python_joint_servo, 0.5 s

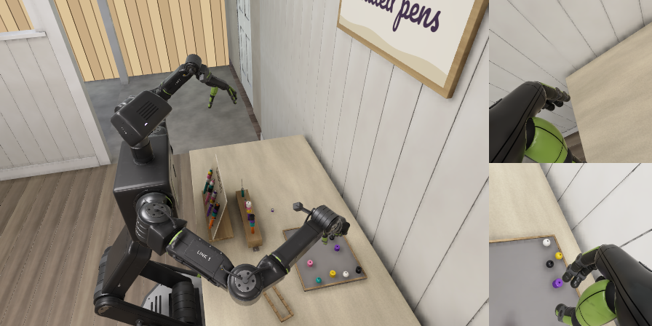R joints 72 46 -62 79 -98 65 168, 598 -233 126, -1 0 -100, 77 64 0, 30, tips 15 24 125, 24 69 125, 6 69 125, -10 40 66, -21 39 59. L joints 89 93 -44 116 -88 98 -151, 339 432 347, 0 0 -100, -99 -10 0, 96, tips 15 12 123, 21 -106 124, 4 -106 125, -13 -107 122, -28 -104 102. Torso joints 417. Base. Camera 205 -893 1035, 13 78 -62, 98 -20 -5
right.servo_j([1.252, 0.799, -1.090, 1.381, -1.707, 1.137, 2.935])
right.gripper.move(0.030)
right.move_thumb(0.015, 0.024, 0.125)
right.move_index(0.024, 0.069, 0.125)
right.move_middle(0.006, 0.069, 0.125)
right.move_ring(-0.010, 0.040, 0.066)
right.move_little(-0.021, 0.039, 0.059)
left.servo_j([1.561, 1.629, -0.764, 2.033, -1.528, 1.716, -2.644])
left.gripper.move(0.096)
left.move_thumb(0.015, 0.012, 0.123)
left.move_index(0.021, -0.106, 0.124)
left.move_middle(0.004, -0.106, 0.125)
left.move_ring(-0.013, -0.107, 0.122)
left.move_little(-0.028, -0.104, 0.102)
torso.move(0.417)
base.move(0.000, 0.000, 0.000)

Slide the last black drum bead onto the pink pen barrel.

right.servo_j([1.256, 0.652, -1.097, 0.919, -1.808, 0.995, 2.932])
left.servo_j([1.562, 1.630, -0.764, 2.033, -1.527, 1.716, -2.644])
